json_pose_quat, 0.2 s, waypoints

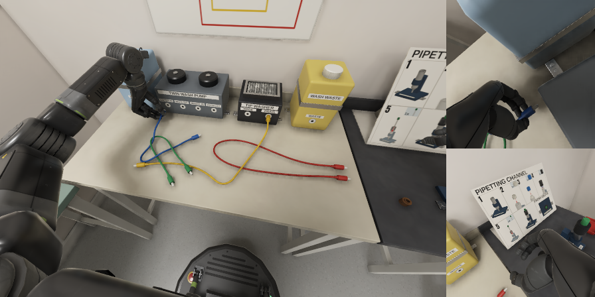R 439 -371 212, 49 42 -76, 52 -85 -13, 29, tips 15 25 124, 24 69 125, 6 69 125, -10 41 66, -22 39 60. L 574 370 49, 5 -57 -82, 7 -82 57, 8, tips 15 -34 124, 24 -60 126, 6 -55 125, -10 -43 56, -22 -41 51. Base. Head 12 46. Camera 134 16 484, 58 14 -80, 20 -98 -3
{"right": {"position": [0.439, -0.371, 0.212], "rotation": [0.151, -0.910, -0.233, -0.308], "gripper": 0.029, "thumb": [0.015, 0.025, 0.124], "index": [0.024, 0.069, 0.125], "middle": [0.006, 0.069, 0.125], "ring": [-0.010, 0.041, 0.066], "little": [-0.022, 0.039, 0.060]}, "left": {"position": [0.574, 0.370, 0.049], "rotation": [0.297, 0.954, 0.042, 0.011], "gripper": 0.008, "thumb": [0.015, -0.034, 0.124], "index": [0.024, -0.060, 0.126], "middle": [0.006, -0.055, 0.125], "ring": [-0.010, -0.043, 0.056], "little": [-0.022, -0.041, 0.051]}, "base": [0.000, 0.000, 0.000], "head": [0.201, 0.800]}

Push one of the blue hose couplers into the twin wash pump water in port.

{"right": {"rotation": [0.151, -0.910, -0.233, -0.309], "gripper": 0.030, "thumb": [0.015, 0.024, 0.124], "index": [0.024, 0.070, 0.125], "ring": [-0.010, 0.041, 0.065], "little": [-0.022, 0.039, 0.058]}, "left": {"position": [0.577, 0.370, 0.049], "rotation": [0.300, 0.953, 0.026, 0.015], "gripper": 0.000, "thumb": [0.017, -0.054, 0.117], "index": [0.022, -0.049, 0.122], "middle": [0.005, -0.045, 0.120], "ring": [-0.010, -0.042, 0.056], "little": [-0.021, -0.041, 0.051]}, "head": [0.199, 0.790]}
